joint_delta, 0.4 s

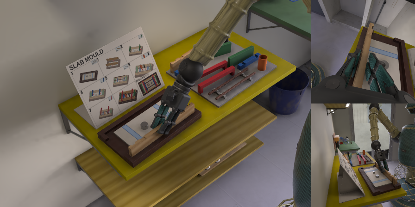R joints 137 6 37 115 48 -13 73, 636 190 65, 9 68 -73, 99 -13 0, 25. Torso joints 403. Base. Camera -64 958 1141, 50 -54 -68, -77 -63 -7

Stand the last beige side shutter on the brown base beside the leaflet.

R532490491498503473520500 B500500500
